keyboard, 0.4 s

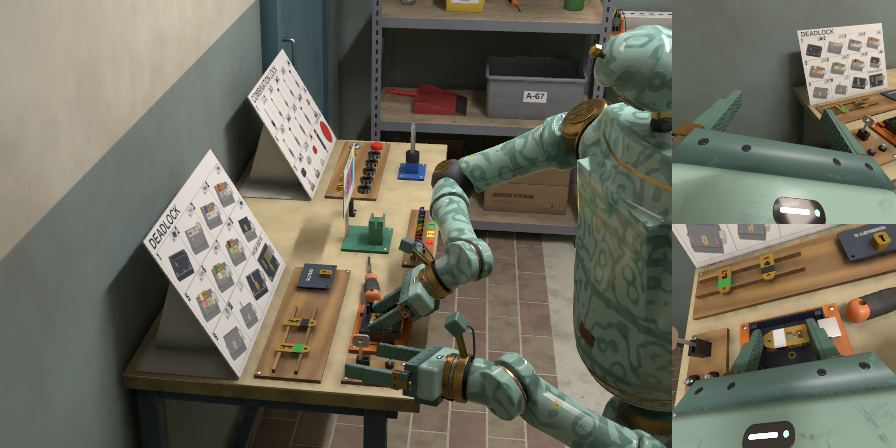R 73 937 1506, -77 63 12, 15 0 99, 60. L 45 787 1145, -91 7 41, 41 30 86, 110. Base. Camera 966, 0 44 90, 100 1 0

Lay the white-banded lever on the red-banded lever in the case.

R> a1 z15
